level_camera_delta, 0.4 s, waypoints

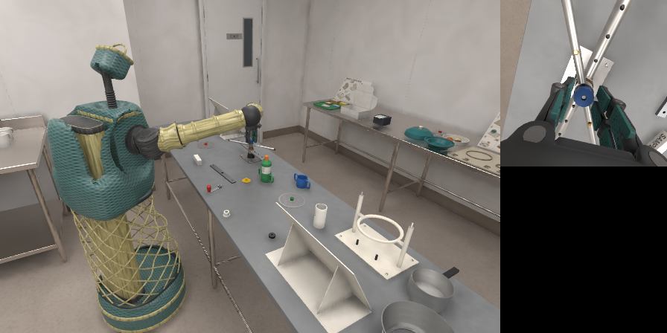R 14 789 1951, 0 100 0, -80 0 -59, 40. Base. Camera 930, 0 46 89, 100 -1 0

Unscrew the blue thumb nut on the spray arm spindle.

R501500500500516500485 B500500500
